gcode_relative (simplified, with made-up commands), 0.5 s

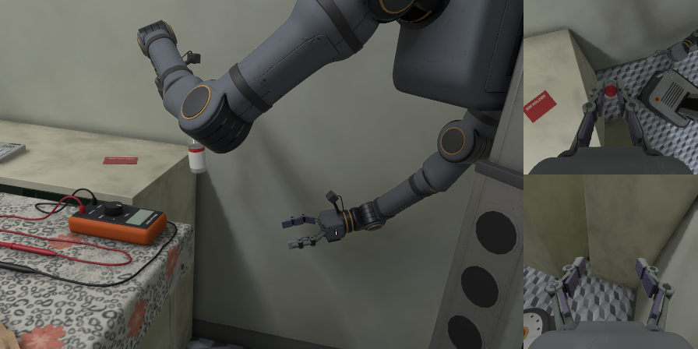R 431 83 570, 34 90 -26, 94 -33 9, 85. L 551 312 849, 27 -45 -85, -79 -61 8, 20. Camera -417 628 1102, 83 -44 -35, -44 -89 8

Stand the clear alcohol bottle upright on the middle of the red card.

T2 G91 G1 X41.3 Y45.7 Z38.8 A2.4 B1.7 C20.9 S10.1
